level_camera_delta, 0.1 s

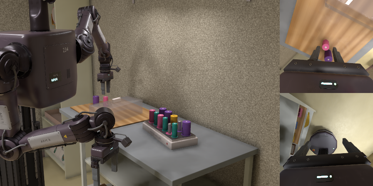R -119 566 1036, 0 100 0, -42 0 -91, 110. L -210 502 1969, 0 100 -1, -46 -1 -89, 43. Base. Camera 605, 0 25 97, 100 0 0

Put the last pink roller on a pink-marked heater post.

R500500500500500500500 L497507504501500500500 B500500500
